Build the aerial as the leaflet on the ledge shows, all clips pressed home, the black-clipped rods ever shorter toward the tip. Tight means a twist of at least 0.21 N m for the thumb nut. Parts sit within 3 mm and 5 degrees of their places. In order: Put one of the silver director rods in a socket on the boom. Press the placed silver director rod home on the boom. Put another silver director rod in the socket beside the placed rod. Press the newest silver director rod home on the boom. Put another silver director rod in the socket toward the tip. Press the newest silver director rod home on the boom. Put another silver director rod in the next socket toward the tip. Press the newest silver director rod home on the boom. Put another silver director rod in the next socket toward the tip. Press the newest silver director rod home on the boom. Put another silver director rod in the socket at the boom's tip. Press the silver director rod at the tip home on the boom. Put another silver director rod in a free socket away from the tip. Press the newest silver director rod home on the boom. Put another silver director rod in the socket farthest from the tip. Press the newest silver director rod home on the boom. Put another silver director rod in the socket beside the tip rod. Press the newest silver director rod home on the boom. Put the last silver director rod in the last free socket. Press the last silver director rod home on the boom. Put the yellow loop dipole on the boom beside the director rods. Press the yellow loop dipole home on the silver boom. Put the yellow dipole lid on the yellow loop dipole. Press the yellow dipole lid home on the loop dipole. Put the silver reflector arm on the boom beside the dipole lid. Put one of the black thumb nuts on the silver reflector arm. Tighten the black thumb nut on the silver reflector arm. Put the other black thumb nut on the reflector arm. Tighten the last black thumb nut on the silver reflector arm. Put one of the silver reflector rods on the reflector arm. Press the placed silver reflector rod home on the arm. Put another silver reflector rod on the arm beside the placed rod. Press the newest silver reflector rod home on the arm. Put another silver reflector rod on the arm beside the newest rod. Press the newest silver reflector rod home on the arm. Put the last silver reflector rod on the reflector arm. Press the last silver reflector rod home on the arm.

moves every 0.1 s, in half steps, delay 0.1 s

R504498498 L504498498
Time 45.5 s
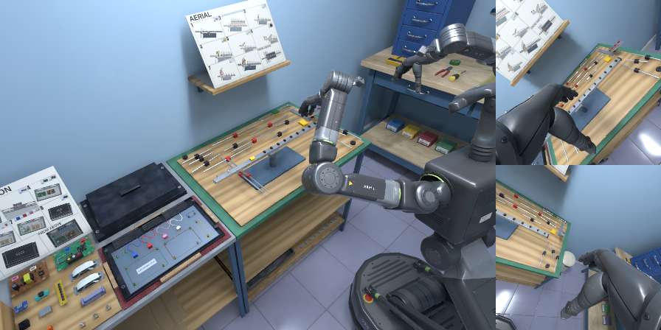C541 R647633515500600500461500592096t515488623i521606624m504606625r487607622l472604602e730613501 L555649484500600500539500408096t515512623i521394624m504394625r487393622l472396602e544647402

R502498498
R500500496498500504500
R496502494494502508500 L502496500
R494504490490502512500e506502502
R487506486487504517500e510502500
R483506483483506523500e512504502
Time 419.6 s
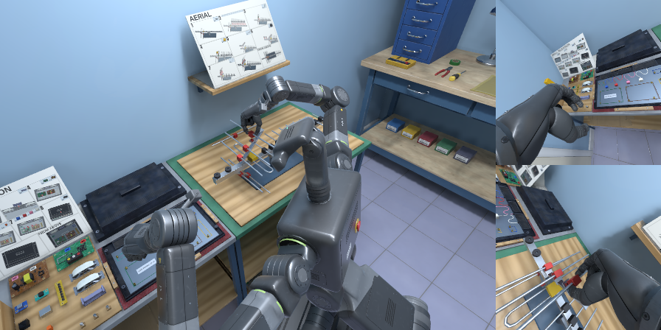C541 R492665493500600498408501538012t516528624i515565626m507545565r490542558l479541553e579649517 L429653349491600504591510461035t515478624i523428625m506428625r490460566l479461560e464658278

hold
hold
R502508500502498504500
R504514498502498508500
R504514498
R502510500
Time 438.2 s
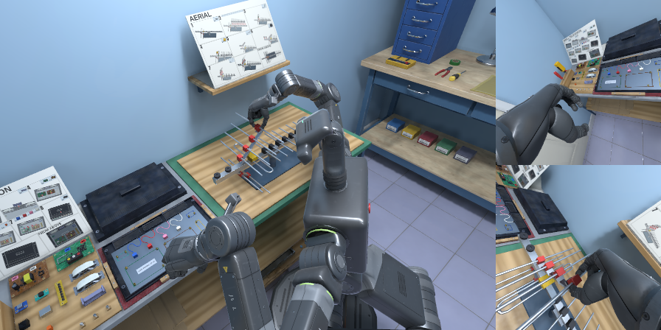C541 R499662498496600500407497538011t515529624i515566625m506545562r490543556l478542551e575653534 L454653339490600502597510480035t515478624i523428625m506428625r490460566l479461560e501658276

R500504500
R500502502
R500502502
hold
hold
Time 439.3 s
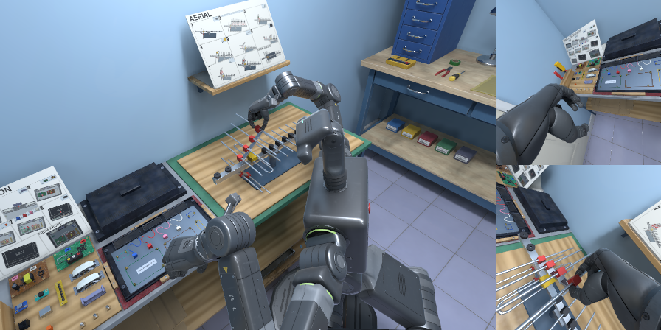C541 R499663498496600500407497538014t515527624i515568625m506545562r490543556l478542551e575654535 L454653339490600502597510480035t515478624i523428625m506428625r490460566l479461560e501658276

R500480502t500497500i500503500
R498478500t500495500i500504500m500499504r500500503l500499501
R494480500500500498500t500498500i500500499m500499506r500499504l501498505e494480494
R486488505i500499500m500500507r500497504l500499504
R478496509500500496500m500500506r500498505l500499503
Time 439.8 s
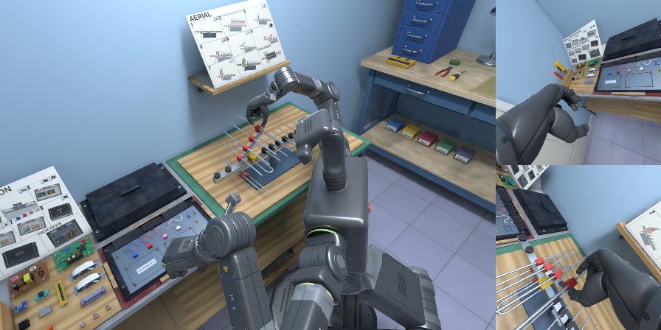C541 R498658498497600500407498538019t515523624i515570625m506544567r490542559l478540554e574651534 L454653339490600502597510480035t515478624i523428625m506428625r490460566l479461560e501658276

R476500511m500500505r500499505l500500502
R478502509502500496500m500499503
R488504504m500500502l501500502
R496506502500500500500m500500502r500500501
R500508502r500500501l500500502
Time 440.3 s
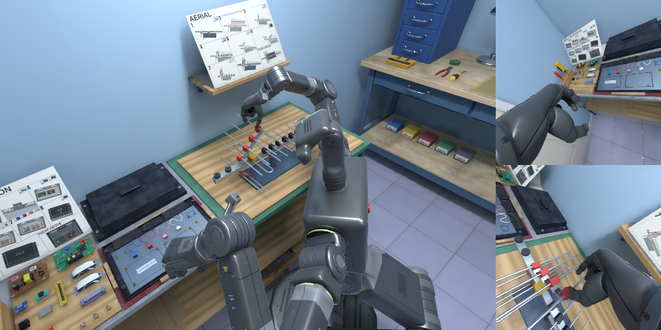C541 R493659500500600501407500538018t515524624i515570625m506543573r490540565l479540558e570649533 L454653339490600502597510480035t515478624i523428625m506428625r490460566l479461560e501658276

R500514502
R498522502
R496528502l501499501
R496534500
R496538500
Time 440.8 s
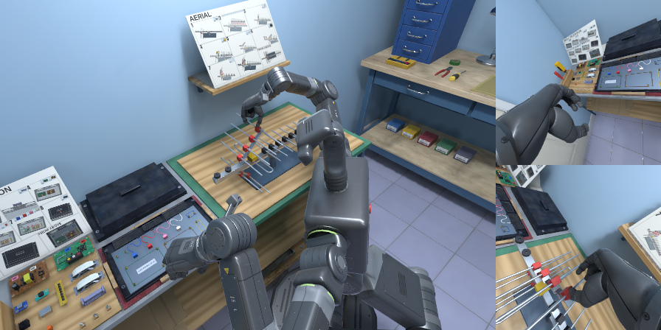C541 R493660500499600500407499538018t514524624i515570625m506543574r490540566l479539560e571649534 L454653338490599503597510480035t515478624i523428625m506428625r490460566l479461560e501658276

R498538506
R501538514t503498502
R495538514
R488538510t502497502
R488538508
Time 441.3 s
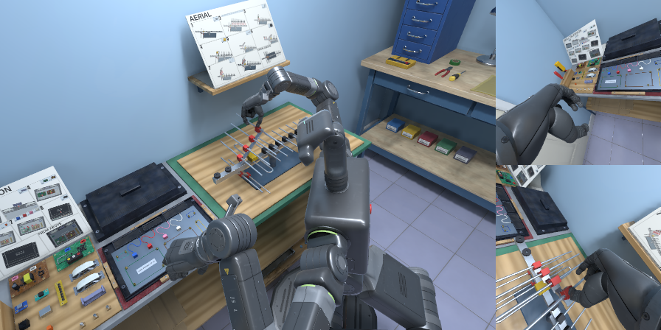C541 R493660500500600499407500538018t515524624i515570625m506543574r490540566l479539560e571650534 L454653338490599503597510480035t515478624i523428625m506428625r490460566l479461560e501658276

hold
Rt501502501
hold
R498536504t501504501
R504526502
R508512500t502505501
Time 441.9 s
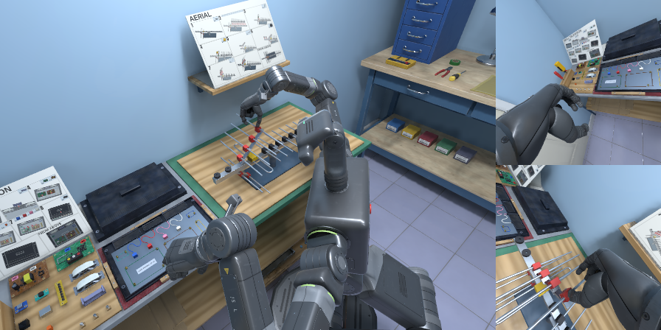C541 R493660500501600499407501538020t515521625i515570625m506543574r490540566l479539560e570649534 L454653338490599503597510480035t515478624i523428625m506428625r490460566l479461560e501658276

R506494500
R502476500t501499501i500502500
R498450500t500496500i500504500
R496434500502496502500t499495499e490464488
R496426498t499496499e487458484
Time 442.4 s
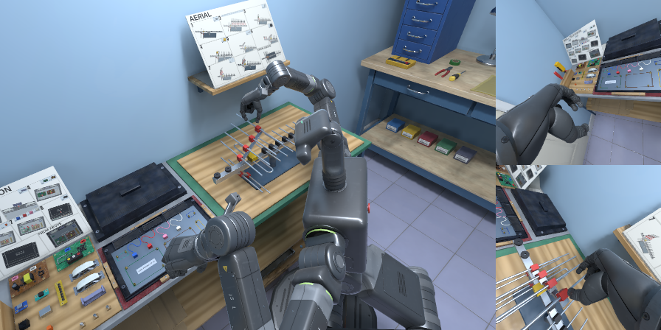C541 R493653500500600500407500537021t516522625i515573626m506543574r490540566l479539560e569647533 L454653339490600502597510480035t515478624i523428625m506428625r490460566l479461560e501659276

R498422498e483458483
R502428498e483462483
R506436500500502502500
R506454502
R506466502500504500500
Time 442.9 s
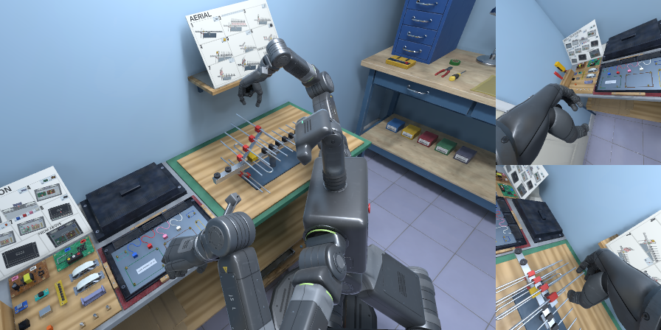C541 R493635500499600500407499537024t515519625i515574626m506543574r490540566l479539560e565637528 L454653339490600502597510480035t515478624i523428625m506428625r490460566l479461560e501658276

R504482500
hold
hold
R500500502
hold
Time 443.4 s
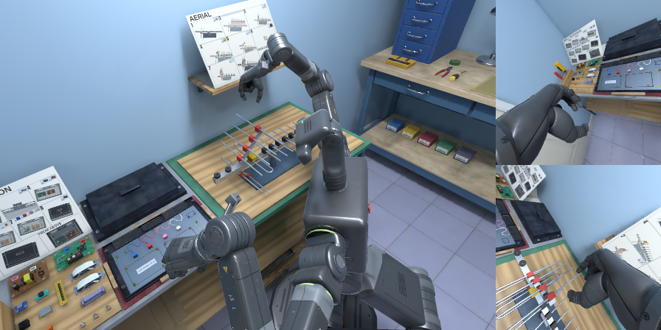C541 R494631500500600500408500538024t515519625i515574626m506543574r490540566l479539560e564634527 L454653339490600502597510480035t515478624i523428625m506428625r490460566l479461560e501658276

hold
hold
hold
hold
hold
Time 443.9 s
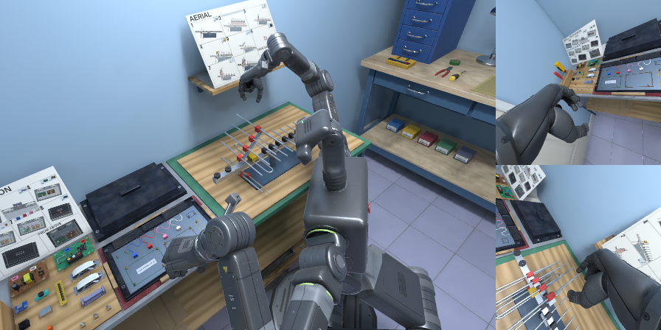C541 R493631500500600500408500538024t515519625i515574626m506543574r490540566l479539560e564634527 L454653339490600502597510480035t515478624i523428625m506428625r490460566l479461560e501658276

done
